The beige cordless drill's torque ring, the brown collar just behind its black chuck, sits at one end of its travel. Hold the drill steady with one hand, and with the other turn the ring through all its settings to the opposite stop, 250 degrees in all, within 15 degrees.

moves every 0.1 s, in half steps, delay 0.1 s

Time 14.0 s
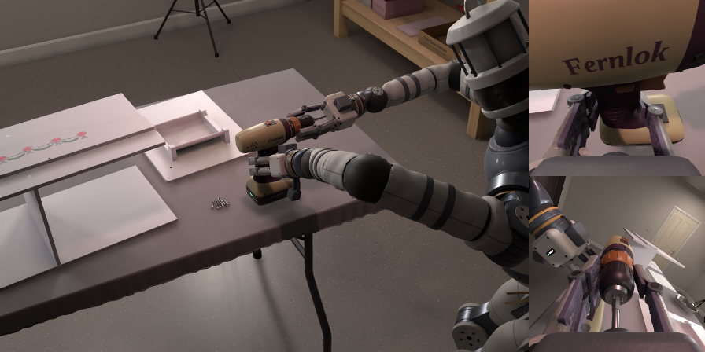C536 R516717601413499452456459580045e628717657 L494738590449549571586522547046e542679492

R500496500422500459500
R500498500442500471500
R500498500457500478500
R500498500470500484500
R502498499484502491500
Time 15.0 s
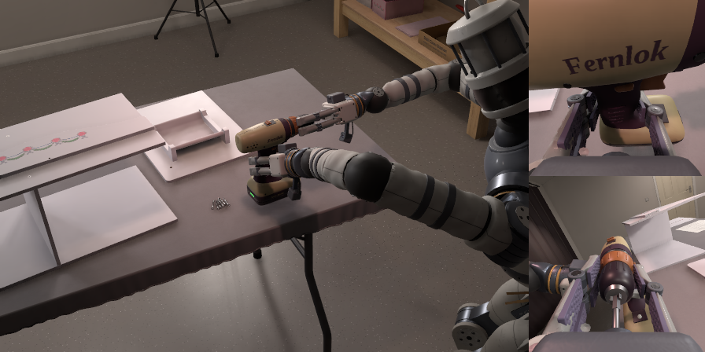C536 R516717601412498452455537581045e628718657 L494738590449549571586521547046e543679492

hold
hold
R502500499 L502494499
hold
hold
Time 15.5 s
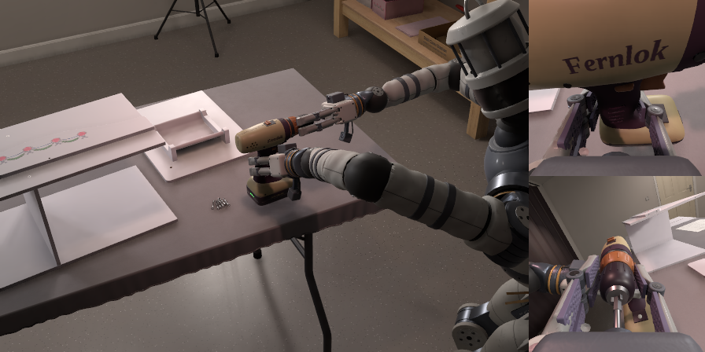C536 R516717601412499452455538581056e628717657 L494738590448549570585522547045e543679492

hold
hold
R508498503
R518498508
R536500516
R555500526
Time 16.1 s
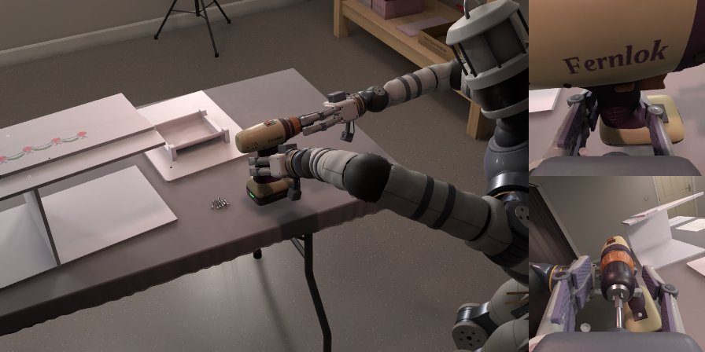C536 R517717602412499452455538581070e630717657 L494738590448549570585522547045e542679492

R569500536
R575500540
R575500540
R575500538
R563500531
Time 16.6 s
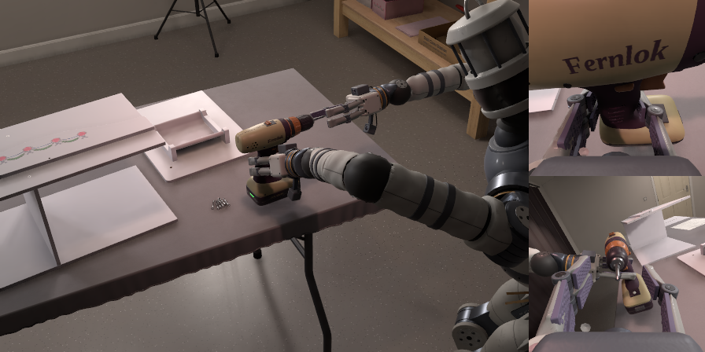C536 R536717613412499453456538581070e654720659 L494738590448549570585522547045e542679492

R542500520
R523500510e523512493
R510498505e507512495
Re504508499
hold
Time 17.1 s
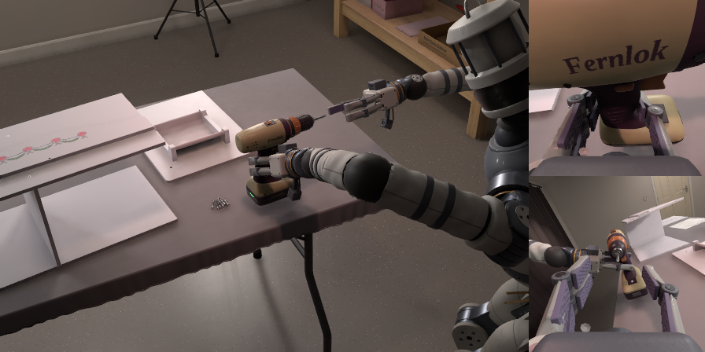C536 R544718617412499452455538581070e661721658 L494738590448549570585522547045e542679492

hold
L502492499502496499500
L504492499502490499500
L505494502501482497500
L506494504503476497500
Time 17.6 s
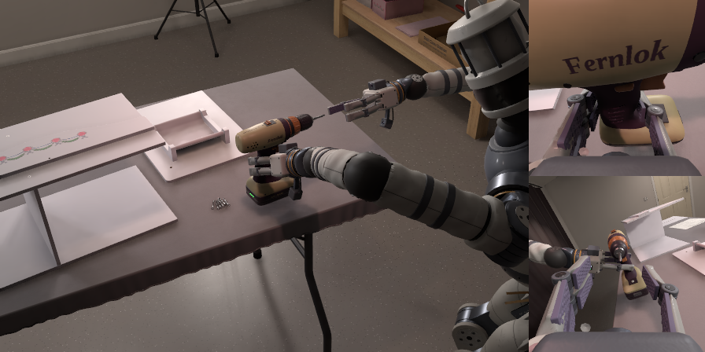C536 R544718617412499452455538581070e661722658 L494738590445549567583522552045e543679494

L507494506504472499500
L507496506502470499500
L507494506501470497500
L505494507502472499500
L504492505504470499500
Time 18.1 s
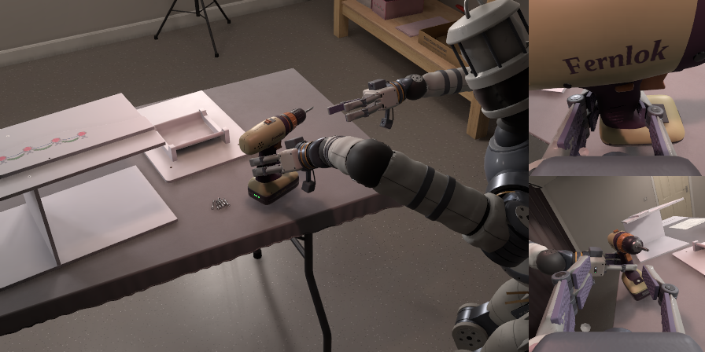C536 R544718617412499452455538581070e661722658 L495738592429550550566521572045e546678506

L506496504504470499500
L507494506504470500500
L507500506503472501500
L506516504502478499500
L505532502502486499500
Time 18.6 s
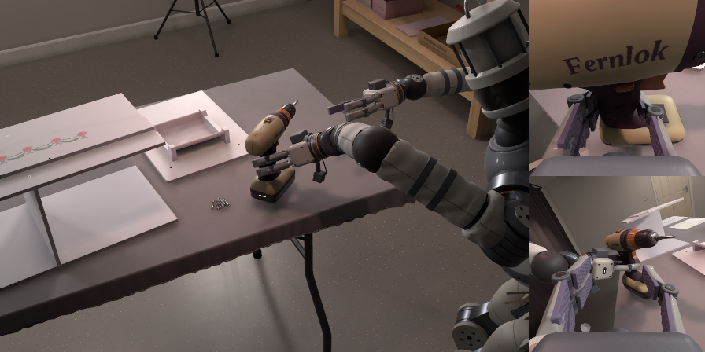C536 R544717617412499452455538581070e661722658 L495740594418549529543520588046e550681518

L504532499
L502520499
L504508499
L504502499
hold
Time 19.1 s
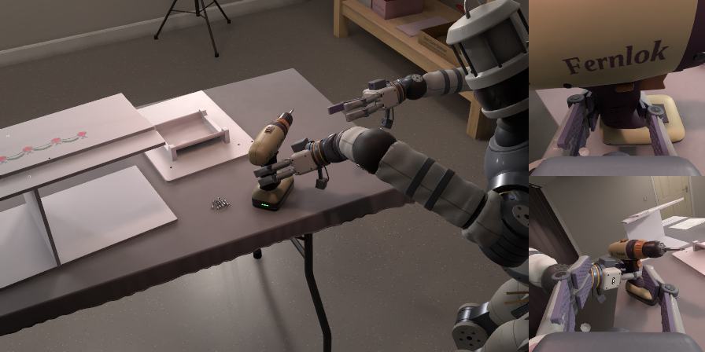C536 R544717617412499452455538581070e661722658 L496747594417549526540520590046e550684521

hold
L502494499
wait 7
L502498499500500500534
hold
hold
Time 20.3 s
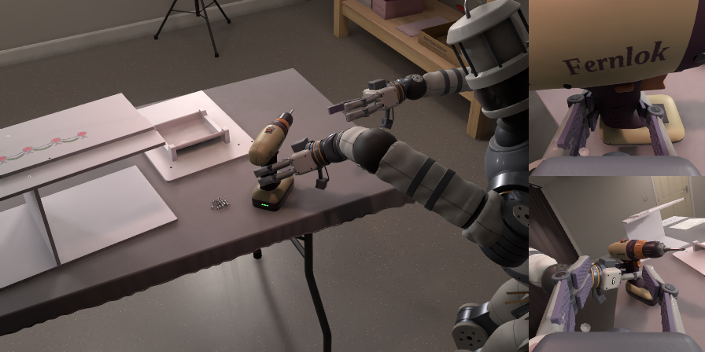C536 R544717617412499452455538581070e661722658 L495746594417549526540520589048e550684521

L502502499
hold
hold
L502500499
L509500496
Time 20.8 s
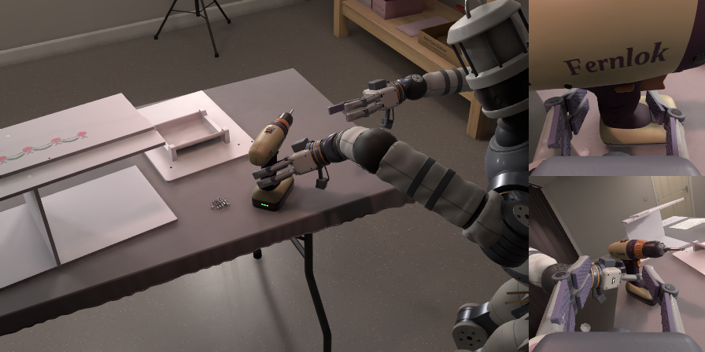C536 R544717617412499452455538581070e661722658 L496747594417549526540520589080e550684521

L517496494
L532484490501500502500
L546472485
L561464481
L569460478
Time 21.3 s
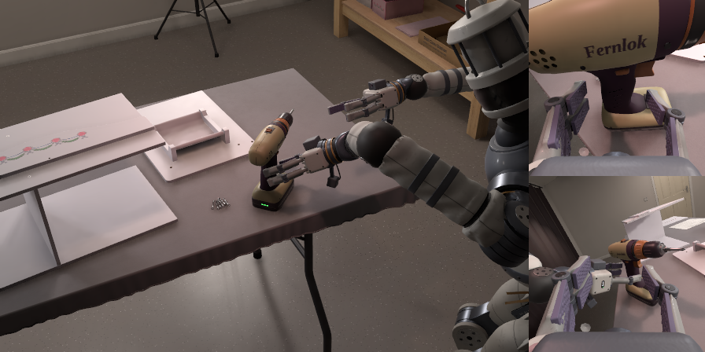C536 R544717617412499452455538581070e661722658 L506742591416548526540520589080e552677519

L572456476
L571458477e520460486
L556468483
L534480489
L516490496
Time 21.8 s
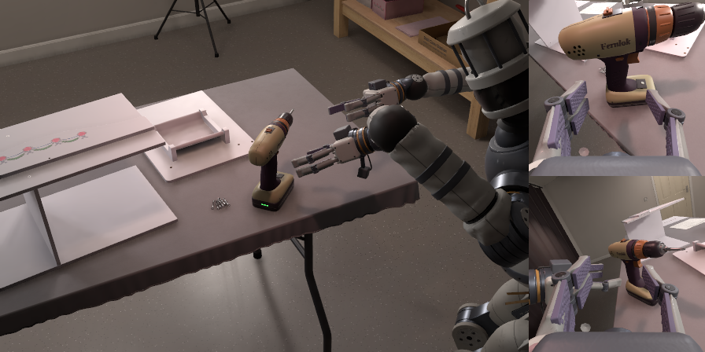C536 R544717617412499452455538581070e661722658 L521733586416548526540520589080e556669516

hold
hold
R500500500
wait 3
L498500501
hold
hold
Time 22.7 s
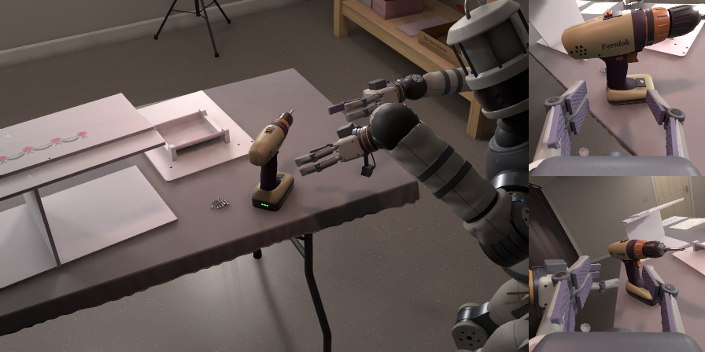C536 R544717617412499452455538581070e661722658 L522732586416548526540520590080e557668516

hold
hold
hold
hold
hold
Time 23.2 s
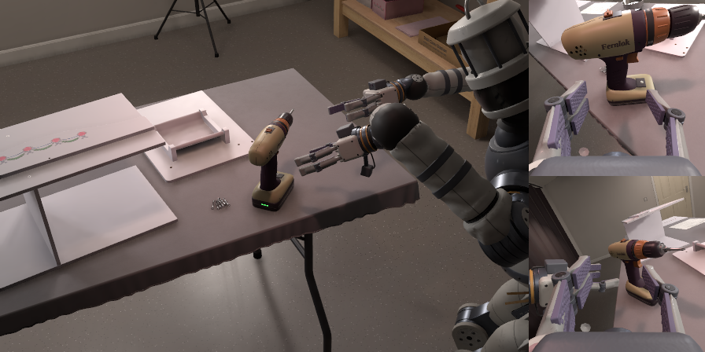C536 R544717617412499452455538581070e661722658 L522732586416548526540520590080e557668516

hold
hold
hold
hold
hold
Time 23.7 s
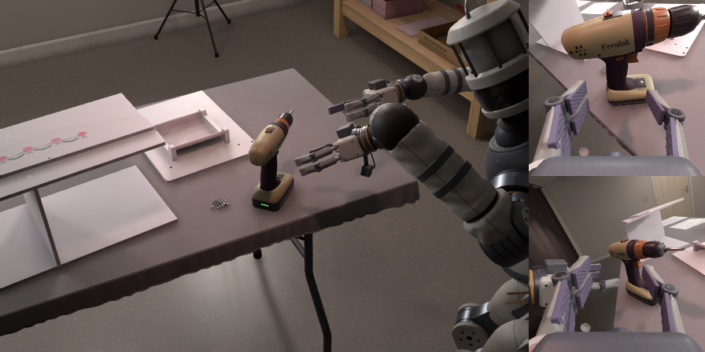C536 R544717617412499452455538581070e661722658 L522732586416548526540520590080e557668516

done
